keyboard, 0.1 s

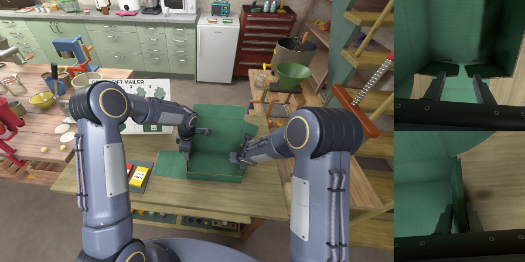R 199 708 462, 5 91 42, 99 -1 -10, 23. L -41 652 477, 0 100 1, -14 1 -99, 48. Base. Head 11 47. Camera 740, 0 73 69, 100 0 0

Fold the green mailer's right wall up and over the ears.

R> x5 L> x1
